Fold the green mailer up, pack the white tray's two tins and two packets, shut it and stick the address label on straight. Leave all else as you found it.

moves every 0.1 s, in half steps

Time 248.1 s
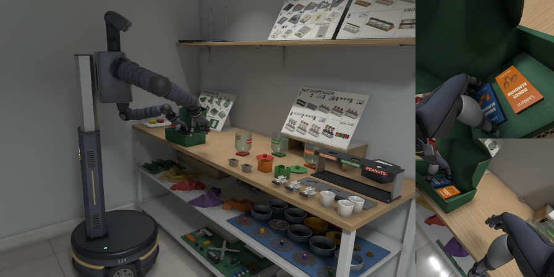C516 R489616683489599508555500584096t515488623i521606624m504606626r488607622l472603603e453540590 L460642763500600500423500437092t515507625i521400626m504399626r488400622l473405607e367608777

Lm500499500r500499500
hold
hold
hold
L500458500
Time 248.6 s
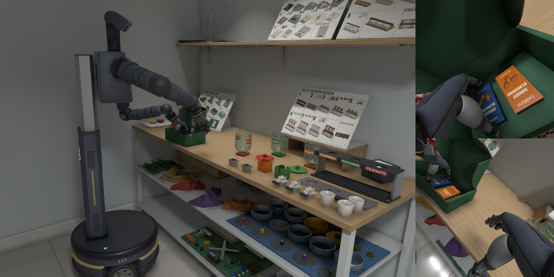C516 R489616683489599508555500584096t515488623i521606624m504606626r488607622l472603603e453540590 L460642763499600500423500437094t515507624i521399626m504398626r488398622l473404607e367608777

L498418499
L492406493t500501500i500498500m500499500r500498500l499494497e527494505
L481416484t500502499m500498499r500497500e524496503
L458440473i500498499
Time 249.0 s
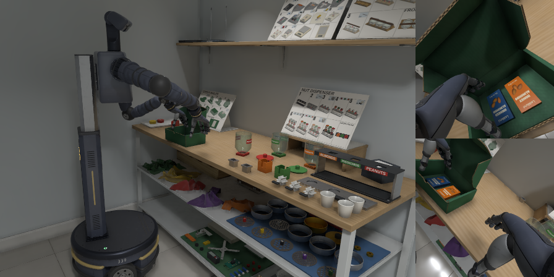C516 R489616683489599508555500584096t515488623i521606624m504606626r488607622l472603603e453540590 L457622761500600500423500437096t515509624i521399626m504397626r488396622l472400605e371607778

L436466466502502501500t500501500l500497498
L424484491503504502500
L422492528505506503500t500495500i500500499m500505500r500503500l500504502
L429496556507508504500t500488500i500507499m500512500r500511500l500505503
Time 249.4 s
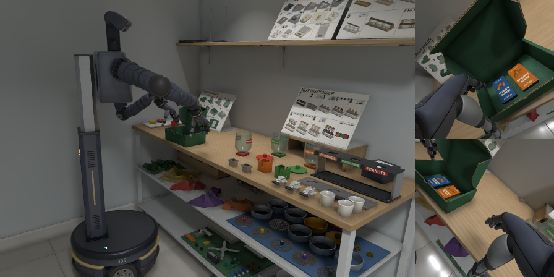C516 R489616683489599508555500584096t515488623i521606624m504606626r488607622l472603603e453540590 L441619762499600503420501439092t515507624i521403627m504399625r488398622l473403606e361608780

L437496570507510504500m500512500r500511500l500505502e429476567
L449492577507508504500t500492499i500505498m500506500r500511500l500504502e435466573
L459486580507508504500t500499499m500505500r500504500l500504502e443462568
L467482585505508503500m500501500r500504500e448456564
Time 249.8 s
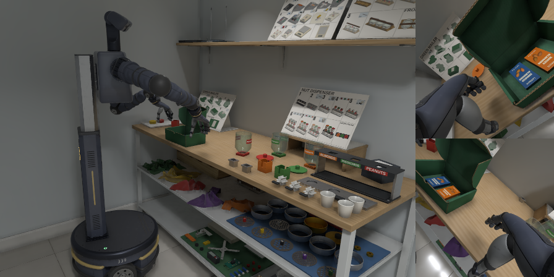C516 R489616683489599508555500584096t515488623i521606624m504606626r488607622l472603603e453540590 L430616780497600509416502445073t515497624i521409625m504410625r488409622l473408608e346601795

L475480581505506503500t500494500i500504500m500503500e455456559
L486486550503504502500t500497500
Lt500495500i500504500m500502500
L500500500t500501500i500501500
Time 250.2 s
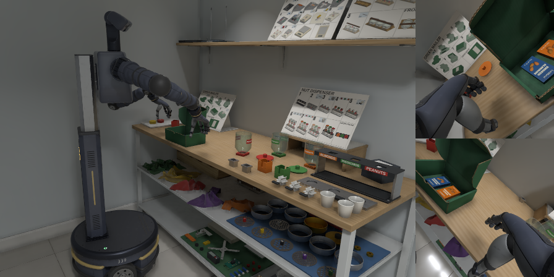C516 R489616683489599508555500584096t515488623i521606624m504606626r488607622l472603603e453540590 L428614789496599510415502447065t515493624i521413625m504412625r488411622l473411609e340595803

hold
hold
L501502505
L504504516502502504500e502500501
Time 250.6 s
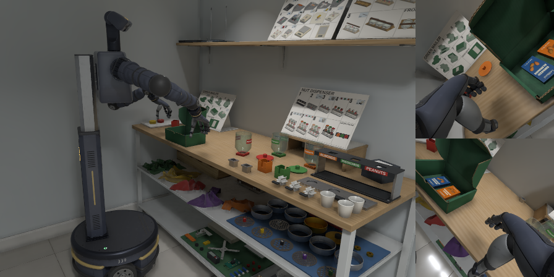C516 R489616683489599508555500584096t515488623i521606624m504606626r488607622l472603603e453540590 L428614789496599510415502447067t515494624i521413625m504412625r488411622l473411609e340595803

L510506534506506506500e503502499
L515510549508508510500e504502500
L516514566509512512500e504500500
L517514585511514513500e503500502
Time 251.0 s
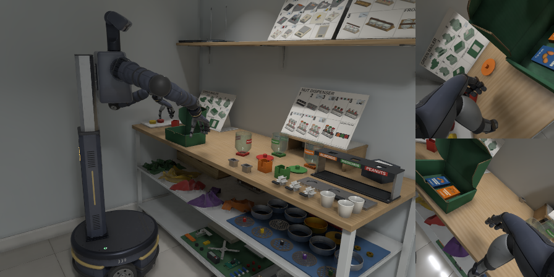C516 R489616683489599508555500584096t515488623i521606624m504606626r488607622l472603603e453540590 L431617802488598517411498454067t515494624i521413625m504412625r488411622l473411609e341595803

L514514602511514513500e503500502
L508510615511516513500e503500502
L502510625509518512500e504500500
L492508633507518511500e504500500
